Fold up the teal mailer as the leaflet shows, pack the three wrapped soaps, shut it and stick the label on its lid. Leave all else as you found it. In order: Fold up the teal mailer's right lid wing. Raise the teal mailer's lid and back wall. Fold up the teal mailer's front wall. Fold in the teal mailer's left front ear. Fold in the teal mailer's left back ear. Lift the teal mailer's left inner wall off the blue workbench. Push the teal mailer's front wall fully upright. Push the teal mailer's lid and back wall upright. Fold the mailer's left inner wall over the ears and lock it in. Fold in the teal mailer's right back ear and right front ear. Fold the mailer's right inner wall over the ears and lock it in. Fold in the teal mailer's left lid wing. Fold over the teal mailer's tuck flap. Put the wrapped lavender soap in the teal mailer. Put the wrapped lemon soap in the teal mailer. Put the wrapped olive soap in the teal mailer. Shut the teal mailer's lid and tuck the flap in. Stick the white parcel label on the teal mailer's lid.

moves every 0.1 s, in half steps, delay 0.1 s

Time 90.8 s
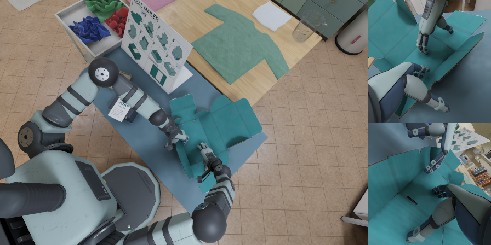C570 R535735291491600501473497596080t514479598i518597599m505598598r490599597e522634233 L503726303477593470408470477081t513510603i518411604m503404604r489410602e444632341

Rt499503501i500499500m498504501 L505504512508514471500m501508501
Rt499509504i500496502m499502501 L505506512508514469500
R494530494t499515505i500493503m499500501 L507510510508516469500
Rt500520506i500491503m499498501 L505508510506512476500m500501500
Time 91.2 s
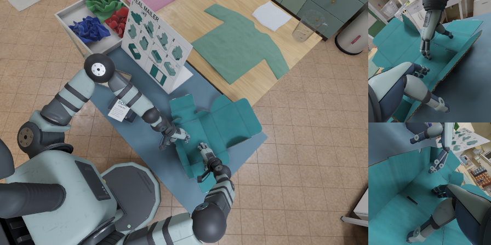C570 R535735291492600500474498596080t513480598i518595601m504598598r490599597e522634233 L505727305493597477402490485081t513510603i518411604m504410605r489410602e440633345

Rt500521506i500491503 L502504506503506488500
Rt500522506
Rt500524506i500490503m499497503
hold
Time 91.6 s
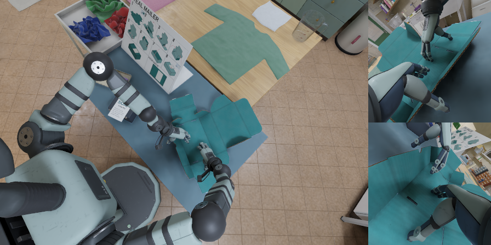C570 R535735291492600499473499596080t513482599i518594601m504598597r490599597e522634234 L505728306498598479401495487081t513510603i518411604m504410605r489410602e439634346

hold
Rt500521506i500491503
L502504504
Rt500517505i500494502m499499502 L504506506
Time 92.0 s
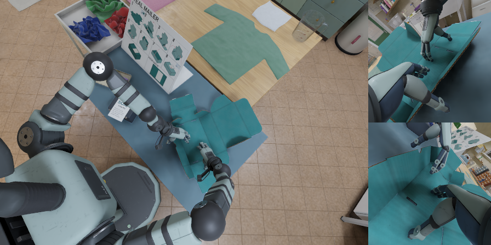C570 R535735291492600499473499596080t513484600i517592601m504597598r490599597e522634234 L505728306498598479401495487081t513510603i518411604m504410605r489410602e439634346

Rt500514504i500495502
Rt500511503i500497501m499500502
R493532492494500502500t500509503i500498501
Rt499507502i500499500m499501502
R493532492494498502500t499504501i500501499m500502501 L498500500498498500500
R491532493492492503500t500503501i500502499 L494500494498494500500
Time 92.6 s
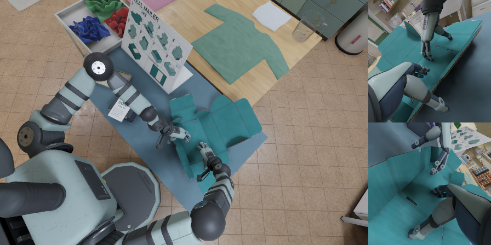C570 R535735291492600499473499596080t513484600i517593601m504596598r490599597e522634234 L506728306498598479401495487081t513510603i518411604m504410605r489410602e439634347

R489532493492488505500t499502501m500503501 L489500491500488500500
R485530493492486505500t498505502i501500500m501502502 L489500487500486500500
R485530493492486503500t498510503i501497501m502501502 L487500489500486500500
R485530493492484503500t498512504i501496502m502499503 L487500489500488500500
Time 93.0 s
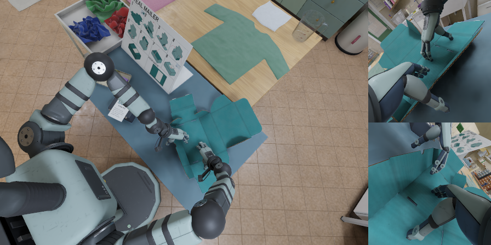C570 R534735291493600498466499594080t516482599i516594600m501598597r490599597e522634235 L504728304500598478402495479081t513510603i518411604m504410605r489410602e440633345

R481530493492484505500t497514504i501495502m502498503 L487500489500488500500
R479530493492482505500t496517505i502493503m503497504 L487502489500486500500
R479530493492482503500m503496503 L485502487500486500500
R480530495492482503500t496519505i503493503 L485500487500486500500e511502489
